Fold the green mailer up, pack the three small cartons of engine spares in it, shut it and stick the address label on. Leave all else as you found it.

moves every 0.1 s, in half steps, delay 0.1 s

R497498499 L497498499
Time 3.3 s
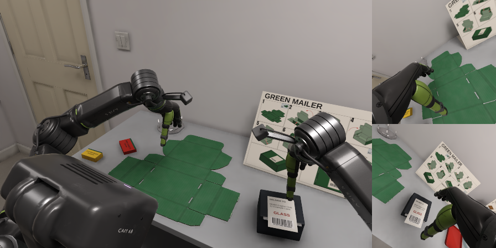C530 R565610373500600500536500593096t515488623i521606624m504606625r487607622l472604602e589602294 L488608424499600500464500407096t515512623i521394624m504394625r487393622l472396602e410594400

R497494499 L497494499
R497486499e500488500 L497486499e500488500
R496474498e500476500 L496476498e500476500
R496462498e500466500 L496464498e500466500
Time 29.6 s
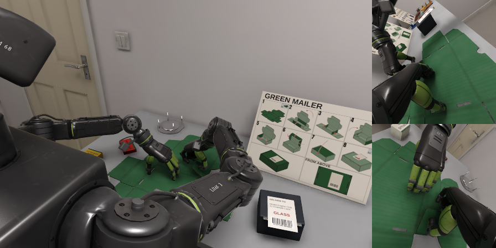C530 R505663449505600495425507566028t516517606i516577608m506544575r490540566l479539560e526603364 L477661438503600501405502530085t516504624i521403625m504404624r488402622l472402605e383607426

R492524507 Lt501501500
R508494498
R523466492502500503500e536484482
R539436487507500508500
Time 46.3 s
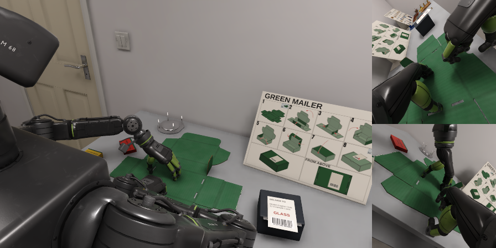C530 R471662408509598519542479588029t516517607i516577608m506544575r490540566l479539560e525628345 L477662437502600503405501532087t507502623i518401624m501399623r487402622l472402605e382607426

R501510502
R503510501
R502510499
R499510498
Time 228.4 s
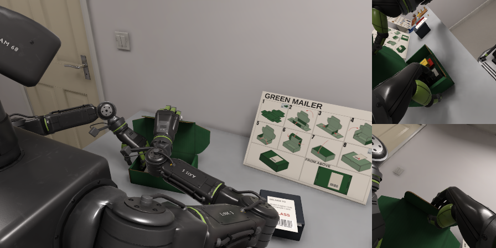C530 R482609449510547588505411546023t515528624i521565626m504566625r488566622l473568609e536615347 L453651441500600500407500536036t515479625i521427625m504428625r488427622l472426610e363606424

R497462446489500501500e526472492 L495446491
R512462431487498501500e539468476 L479436491
R532476427485496502500e550466455 L460438495
R561498429482492501500 L444448499501496497500
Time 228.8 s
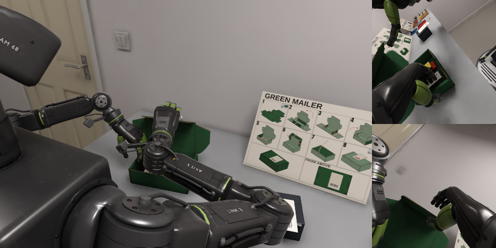C530 R485603436508555583505417555036t515522624i521572626m504572625r488573622l473575609e544609341 L448639440500600500407500536036t515479625i521427625m504428625r488427622l472426610e358600424

R587518434480490502500 L438456505502490492500
R605534450485492502500 L453472511502482487500
R610544467491496500500e541466387 L472486516505476484500
R613550484e527474402 L486496520505472481500
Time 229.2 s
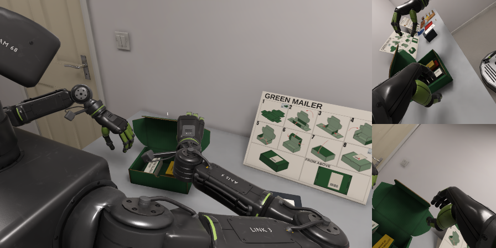C530 R506610425504564577503423564036t515522624i521572626m504572625r488573622l473575609e557601316 L439633443509600503403508524036t515479625i521427625m504428625r488427622l472426610e345597419

R609554498498498501500e511488427 L492502523506468478500
R591564522498496501500 L492504527509460472500
R572572546497492499500 L493506532512452468500
R547576567496488500500 L492506534511450466500
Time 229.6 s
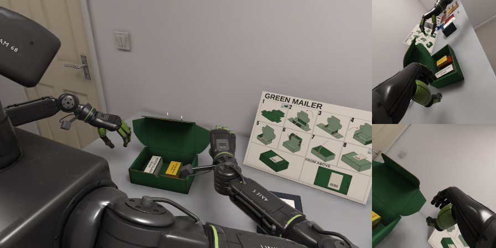C530 R526624429501566576500424566036t515522624i521572626m504572625r488573622l473575609e557602308 L438633450527595514404527496036t515479625i521427625m504428625r488427622l472426610e334596411

R528572574496486500500 L493506532511452466500
R513546550498490501500 L494504526511456471500
R503514517 L497502523510460473500e491546468
L499500519509462472500e503586457
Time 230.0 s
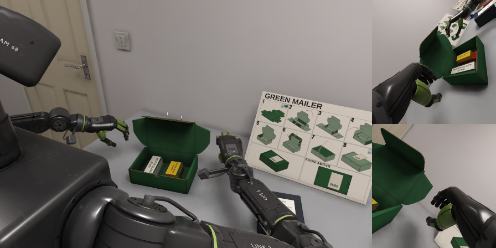C530 R530635440495568574496426567036t515522624i521572626m504572625r488573622l473575609e553610315 L437634456539587529416547472036t515479625i521427625m504428625r488427622l472426610e329597406

L498504522510458469500
R499498498 L498506529510454469500
L496506534511450466500
L495508532510452469500
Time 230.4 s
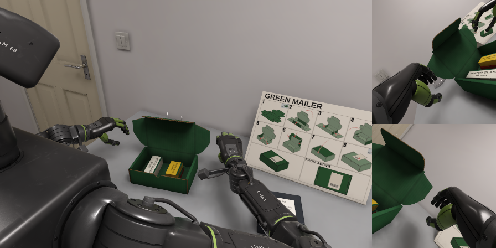C530 R530635440495567574496426567036t515522624i521572626m504572625r488573622l473575609e553610315 L437634462546574548442567453036t515479625i521427625m504428625r488427622l472426610e333620394

L495508519506468483500
L498504505503486494500
hold
hold
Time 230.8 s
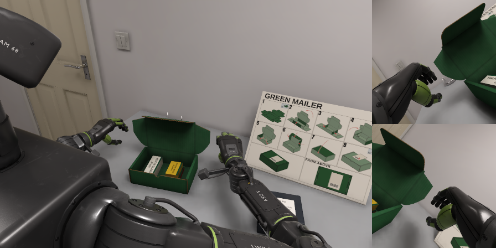C530 R530635440495567574496426567036t515522624i521572626m504572625r488573622l473575609e553611315 L437635466545567560461575446036t515479625i521427625m504428625r488427622l472426610e347640379

hold
hold
L499498498
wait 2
R492498514 L511496507
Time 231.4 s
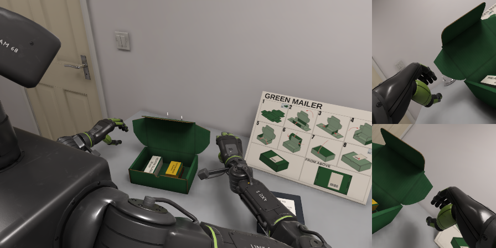C530 R530635440495567574496426567036t515522624i521572626m504572625r488573622l473575609e553611315 L437635467544567560461574446036t515479625i521427625m504428625r488427622l472426610e347640379

R486498528 L525494516
R483500530 L528494516
R483500523 L524496509
R482498508 L517496497
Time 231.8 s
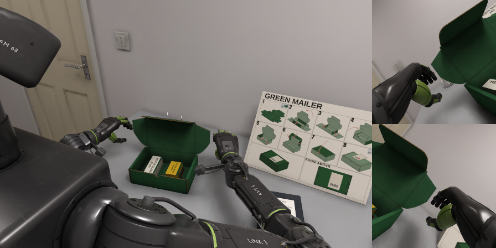C530 R527635446495567574496426567036t515522624i521572626m504572625r488573622l473575609e551611322 L442635470544567560461574446036t515479625i521427625m504428625r488427622l472426610e353642383

R483496494 L511496487
R484496484 L503498477
R489498476e506492487 L496498472i500501501
R487498473 L495498471
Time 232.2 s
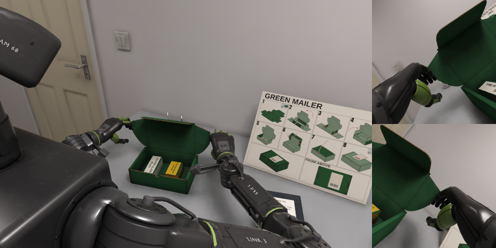C530 R524635444495567574497426567036t515522624i520572625m504572625r488573622l473575609e552611320 L443634466544567560461574446036t515479624i520427625m504428625r488427622l472426610e353643381

R484500472i501500500 L498500469
R482502473 L501502469
R479502475 L503504469i501500500
R476504477499498498500 L506506467i502500500
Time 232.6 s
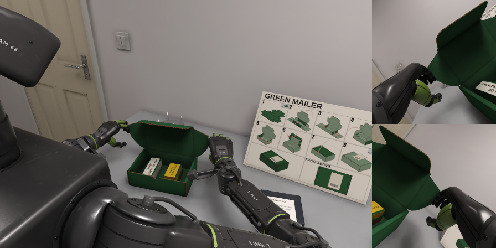C530 R522635438496567574497426567035t515522624i520571625m504572625r488573622l473575609e553611316 L442635460544566560461575446036t515479624i520428626m504428625r488427622l472426610e353644375

R471504477i502501500 L509506467
R469506481 L514506469499502503500
R468506484 L514506472i502499500
R467506491i502501500 L517506477
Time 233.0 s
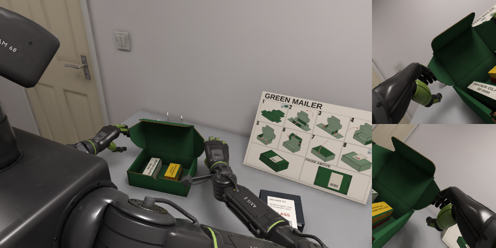C530 R517636434495567574497426567036t515522624i521572625m504572625r488573622l473575609e553612314 L444636454545567560461574446036t515479624i521428626m504428625r488427622l472426610e354646370

R468506495 L520504479
R469506494 L520506479
R472506491 L517508477i501501499
R474510487 L516510475
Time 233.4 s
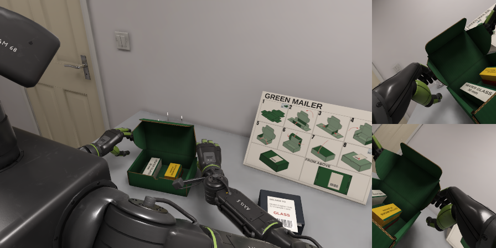C530 R512637433495567574496426567036t515522624i522573625m504572625r488573622l473575609e552613314 L447637450544567560461574446037t515479624i522427626m504428625r488427622l472426610e357648368

R472512488i500499500 L514510476
R472512491 L515510478
R474510494i499499500e495506507 L517510481i500500501
R485506497 L510506490
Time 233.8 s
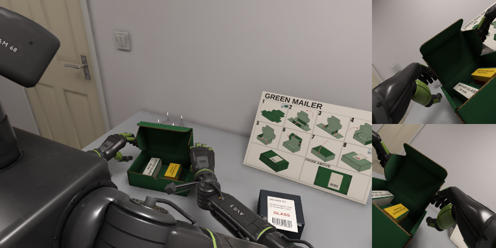C530 R506640430495567574496426567036t515522624i521573625m504572625r488573622l473575609e550616315 L451639445544567560461574446036t515479624i522428625m504428625r488427622l472426610e362651361

R493500499i500499500 L504502495i499500500
hold
hold
hold
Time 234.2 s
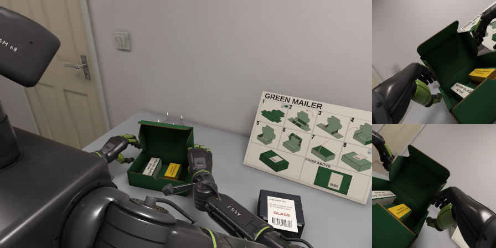C530 R505641430495567574496426567036t515522624i521572625m504572625r488573622l473575609e550616315 L452640445544567560460574446036t515479624i521428625m504428625r488427622l472426610e362651361

Li500500501
R511492499 L488490507
R533480502 L470478520
R551472505 L458472531i501500500
R558474509 L453474538
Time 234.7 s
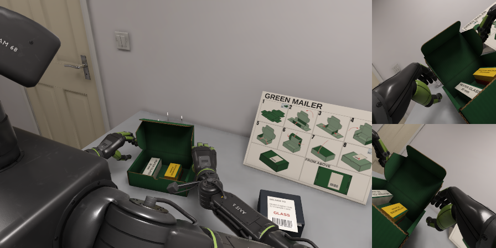C530 R510638431495567574496426567035t515522624i521571625m504572625r488573622l473575609e551614314 L448637448544567559460574446036t515479624i521428626m504428625r488427622l472426610e359650364

R553482512497496502500t500498500i500503500m500502500r500502500l500502500 L458480540497502499500t500501500i501497500m500498500r500499500l500498500
R545484518490492506500 L467482539488506500500i500498500
R532480523481488511500 L484478537479512500500
R509478525474482515500 L501476530470516501500
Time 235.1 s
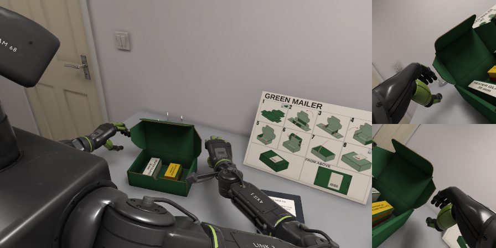C530 R521635434490571570495430571039t514520624i521574625m504574625r488574622l473576609e555607313 L441633456546571554458571443038t515480624i522426626m504426625r488426622l472424610e349643375

R499476523470478517500 L508476523466518501500
R498476524469478518500 L512476521463522500500
R499474526469478518500 L512474521463522500500
R501472527467478519500 L513474523462522501500
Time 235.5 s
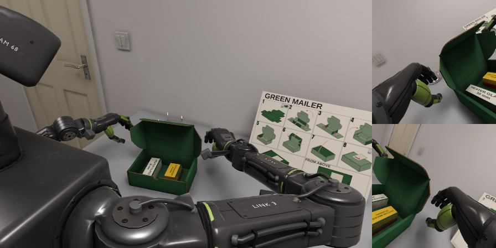C530 R520630440467582546490448585040t515520624i521574625m504574625r488575622l473577609e558578329 L444629461552582523447552433039t515480624i521426626m504426625r488426622l472424610e341623399

R502472531463476521500e458404588 L514474524456524500500e524448567
R502470536458472524500e442436600 L519470529451528498500e553472564
R500476528464476518500e448470582 L520472519460526498500e556486551
R497486511482488508500e471490542 L512482505481514499500
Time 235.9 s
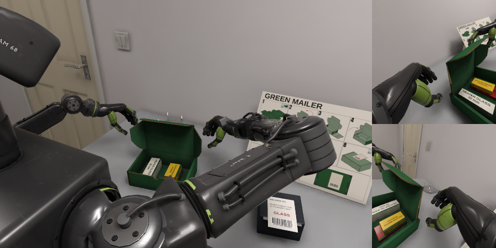C530 R520625446449584518481469593040t515520624i521574625m504574625r488575622l473577609e550565344 L447624466552585489435531431039t515480624i521426626m504426625r488426622l472424610e346615410

Re493500511 L504492495496504500500
hold
hold
hold
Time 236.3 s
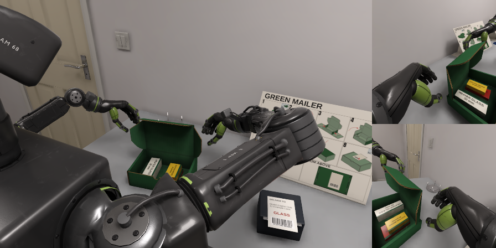C530 R519624446447584513479473594040t515520624i521574625m504574625r488575622l473577609e547563348 L448623466552584483432528432039t515480624i521426626m504426625r488426622l472424610e350614413

R501500502
R501500502 L500500500
R499500498
hold
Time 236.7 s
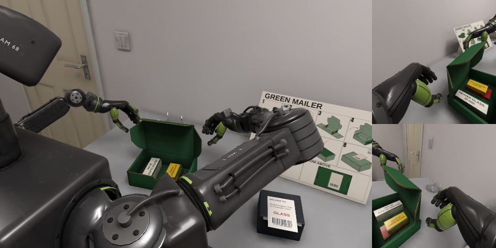C530 R520625446447584512479473594040t515520624i521574625m504574625r488575622l473577609e547564349 L448623466552584483432528432039t515480624i521426626m504426625r488426622l472424610e350615413

hold
L501498497
R497498499t501501500r500497500l500497500 L505498497t500498500i500501500r500502500l500502500
R480496505t501508499i500497500m500498500 L521498493t501494499i500504499m500501500
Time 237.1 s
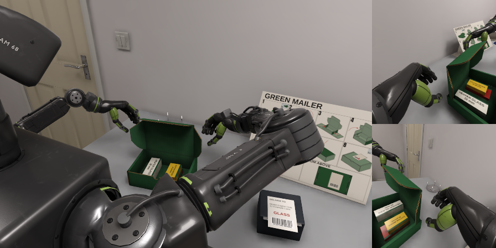C530 R519625446447584513479473594040t515520624i521574625m504574625r488575622l473577609e547564349 L448623466552584483432528432039t515480624i521426626m504426625r488426622l472424610e350615413

R461494508t500503500m500497500 L538498485t500498500i500503500m500503500
R456494504t501509499i499495500 L541498479t501494499i500503499m500502499
R460498498t500497500i499500500m500499500r500501500l500501500 L535496476t500493499i500503500m500502500
R465500488i500501500 L524500473t500495499i500502500
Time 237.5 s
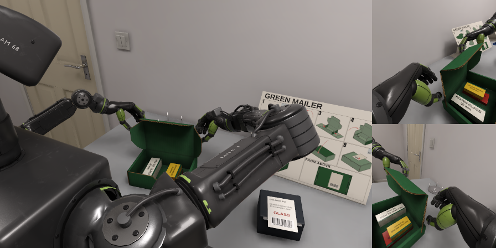C530 R511624448447584513479473594029t515527624i521570625m504572625r488572622l473574609e546562351 L456624462552584483432528432029t515473624i521431625m504428625r488428622l472426610e355616415

R469502481t500495501i500501500r499500500l499500500 L517502470502500499500t500502500i500499500
R472504479504500500500r500499500l500499500 L515504466503500498500t500506501i500497500
R473504476508500498500t501499501 L512506465508500498500t501507501
R480508472514500497500 L505510465514500497500t501505501
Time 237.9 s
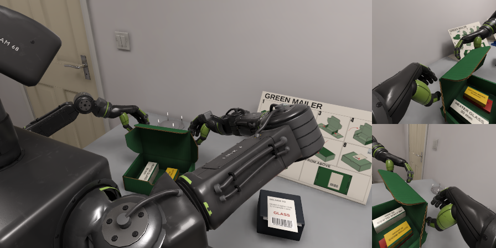C530 R505625445448584514479471593035t514521624i521572625m504572625r487572622l472574609e547562349 L459624457552584485433530432031t514475624i521429625m504429625r488428622l472426610e355618414

R482512469520500495500t501501500 L499514466520500495500l500501500
R487518468522500494500m500499500 L497516467522500494500
R489520472522500494500 L497520470522500494500i500501500
R490522474522500494500 L496524472521500493500t501500500
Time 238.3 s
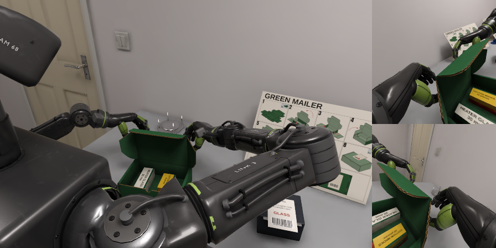C530 R501629439452583528477457587034t515523624i521571625m504571625r488572622l473574609e554571339 L459628450556583499434543438035t515478624i521429625m504429625r488428622l472426610e349623406

R490524474524500493500 L497526474524500493500
R492526477525500495500 L498526476524500493500
R493528479527500494500 L496528477524500493500i500499500
R494530481524500493500 L495530480524500493500
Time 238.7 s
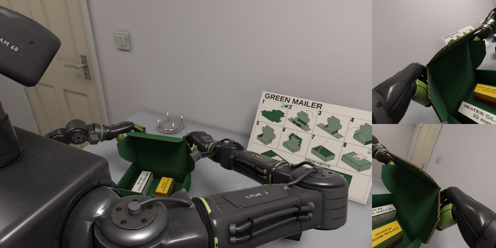C530 R500634435455580541475445579034t515523624i521571625m504571625r488572622l473574609e556584332 L458634446560579511437556446034t515478624i521429625m504429625r488428622l472427610e346627400

R498528485522500494500 L496530484522500494500t501500500
R498516492514500497500t500499500 L497518490514500497500
hold
Lt500499500
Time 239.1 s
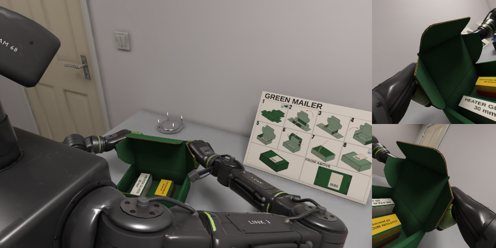C530 R500639433459575551472436572034t515522624i521571625m504571625r488572622l473574609e555600324 L458638444563575522439564454035t516478624i521428625m504429625r488428622l472427610e344631392

hold
hold
hold
R498498497t500501500 Lt499500500
R497496495
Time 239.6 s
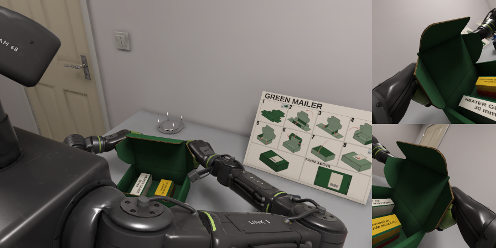C530 R499639433458575551472436572034t515522624i521571625m504571625r488572622l473574609e555600324 L458638444563575522439564454034t516477624i521428625m504429625r488428622l472427610e344631392

L499496498
hold
hold
hold
R529496498 L475496512
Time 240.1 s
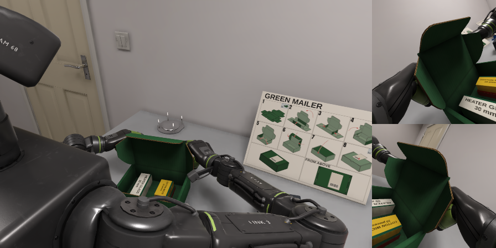C530 R499639433458575551472436572034t515523624i521571625m504571625r488572622l473574609e555600324 L458638444563575521439564454034t515477624i521428625m504429625r488428622l472427610e344631392

R555492496 L451492523499502498500t500506500i500494500m500494500r500494500l500493500
R556484493500494504500 L447486521498508497500t500516500i500484500m500484500r500486500l501486500
R543480487500486509500 L457480509497514495500r500486500
R533482486500484509500t500490500i500509500m500510500r500510500l500510500 L467476503498516492500r500490500
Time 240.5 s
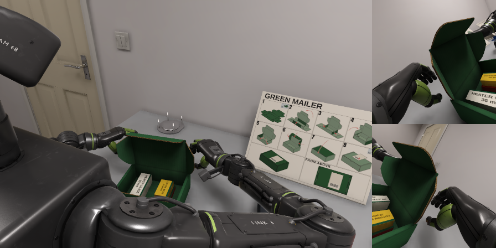C530 R509637432455574550472435571034t515523624i521571625m504571625r488572622l473574609e557597321 L449636447565574518438565456053t515486625i521419625m504419625r488419622l472416610e332614398

R519484489501486506500t500484500i500516500m500517500r500514500l500516500 L484480500498512492500l500496499
R508488491500490504500t500485500m500515500r500514500 L487486498497508495500
R503488489500490504500r500508500 L482488496498508497500
R506488490500490504500 L480488497498506497500
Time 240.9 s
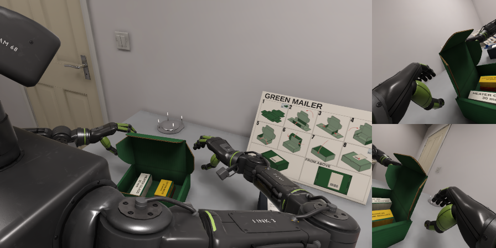C530 R513634429447572545468434568063t515508625i521586625m504586625r488586622l473590609e557595322 L445633447569571511438567460065t515493624i521413625m504413625r488413622l473410609e329593407

R504488491500492504500 L489490493497508495500
R504488491500492504500 L492490491495510496500
R504490491500490504500 L492488493498510497500
R504490491501490506500 L493488495498508497500
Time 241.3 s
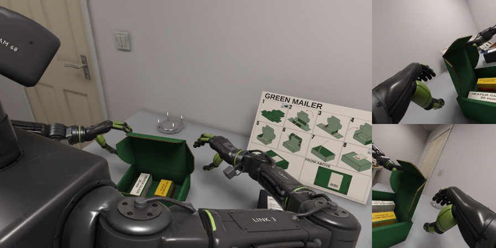C530 R513632428442570542466433566066t515506624i521587625m504587625r488587622l473590609e558594322 L443631446572569505437568462066t515493624i521413625m504413625r488412622l472410609e328587408

R504488491501492506500 L492488493498510497500
R504488491500492504500 L492488493498510497500
R504488491500490504500 L492488493497508495500
R500484488499486507500 L494482490496514493500
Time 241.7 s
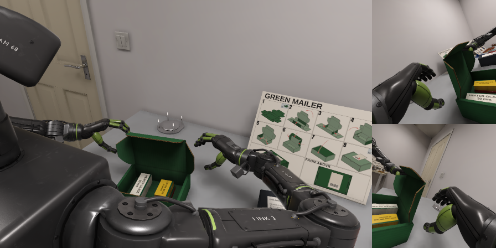C530 R514630426436567538464431563066t515506624i521587625m504587625r488587622l473590609e557594323 L440629445574567498437569466066t515493624i521413625m504413625r488412622l472410609e328584408

R493464479500470516500 L497462479494530485500
R481444471502452524500 L504442466490546478500
R466436473502446529500 L517436458486552476500
R459442480501452527500 L526444460487548477500
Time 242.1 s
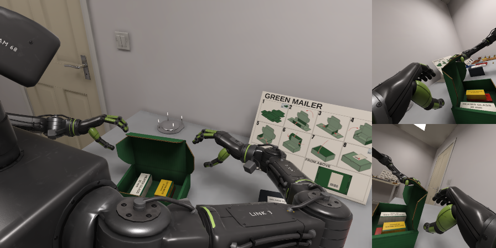C530 R511621420420557519459425552066t515506624i521587625m504587625r488587622l473590609e555594332 L440619439578557475438575478066t515493624i521413625m504413625r488412622l472410609e332581412

R472466488502470515500 L518466476492528486500
R490486494
L502494495
hold
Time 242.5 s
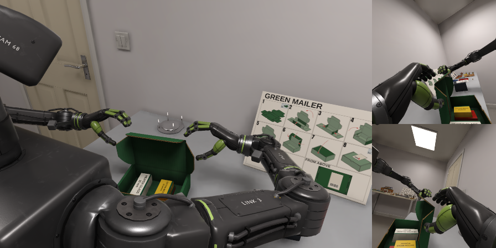C530 R506615418413549504457421543066t515506624i521587625m504587625r488587622l473590609e553594336 L443613434577549459441579484066t515493624i521413625m504413625r488412622l472410609e335582415

R498498497t500501500i500499500r500498500l500498500 L502498496t500498500i500502500r500502500l500503500
R486498503497500499500t500509500i500495500m500498500 L513498495501500502500t500492500i500505500m500502500
R473498506496500498500t500502500i500499500m500499500 L525498491500502504500t500498500i500502500m500501500l500502500
R469496506498498497500t501511499i500494500m500496500 L530498488498502505500t500492500i500505500m500503500
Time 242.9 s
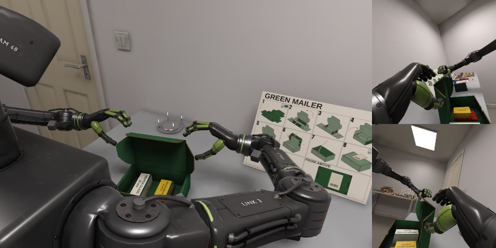C530 R504614418413550504457421544064t515508625i521586625m504587625r488586622l473588609e552594337 L445613434577549459441579485063t515491624i521414625m504413625r488414622l473413609e336582416

R469496506498498497500t501518498i500490500m500493500r500497500l500497500 L529500486498502505500t500501500i500501500m500501500r500503500l500503500
R468496504497498495500t502528495i500485499m500491499 L529500486501502506500t501493500i500504500m500502500l500503500
R469498502497498495500t501521497i500488499m500491499r500497500l500497500 L526500485501502506500t501487499i500507500m500504500r500504500l500503500e517490513
R470498501498498492500t500487501i500506500m500501500 L524500486501502506500t501481497i499510499m500505499r500506500l500503500
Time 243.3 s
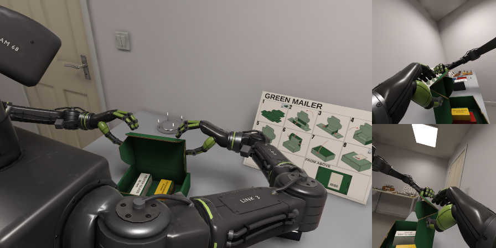C530 R497614420415553501453424545034t516528623i521573625m504579625r488583622l473585609e552593339 L451614431573553457437576486055t515487624i521419625m504416625r488417622l473416609e340581419

R474500499498496492500t499478503i501511501 L523500487504502507500t500490499i500504500m500502500l500504500
R482504496t499475502i501512501 L515500489t500507500i500495500r500499500l500499500
R490508494501500497500t499484500i500503500 L507504492503502501500t500513501i500492501r500497500l500498500
R494508494502500496500 L504506491503502501500t500514501
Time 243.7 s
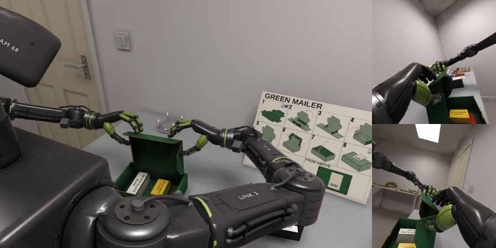C530 R493615420418557499449427545059t515508625i521583626m504581625r488582622l473584609e551592340 L455615429570556457434574488047t516482624i521422625m504419625r488420622l472417609e342580421

R495506496t500497499 L502504492t499508500i500498500
Rt501502500i500499500 L502502495501500502500t499504500
R498500497t501508500i500496500m500498500r500494500l499494500 Lt499499500i500501500r500505500l500505500
Rt500509501 Lt500489500i500504500m500502500
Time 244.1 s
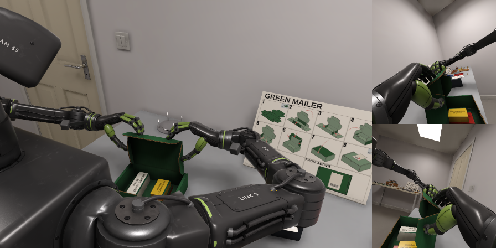C530 R492616420419558499448427545064t515503624i521582625m504581625r488582622l473584609e551592340 L455616428570558457433573489060t515493624i521418625m504418625r488418622l473416609e342580421

Rt500509501i500496500m500497500 Lt500488500
Rt500508501i500496500m500496500r500497500l500497500
Rt500507500i500496500m500495500 Li500504500m500504500r500502500l500502500
hold
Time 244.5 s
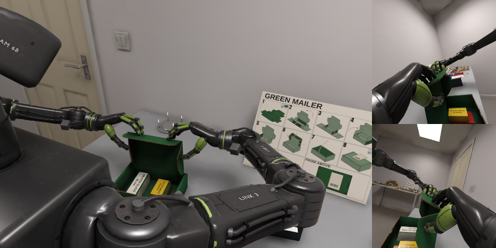C530 R492616420418558499448427545058t515507625i521579626m504581625r488576622l472578609e552592340 L455616428570558457433573489051t516486625i521420625m504419625r488423622l473421609e342580421

R498500497504502502500r500499500 L499498498503502501500t500499500i500501500m500501500r500501500l500501500
R495502496506506506500m500495499 L499500498504504502500t500502500i500498500m500499500r500498500l500498500
R495502496506508506500t500506500i500497500m500494499r500497500l500498500 L499500498505506504500t500504500i500495500m500496500r500496500l500496500
R495502496506508506500t499507499i500496499m500493499l500497500 L497500499505506504500i500496500l500496500
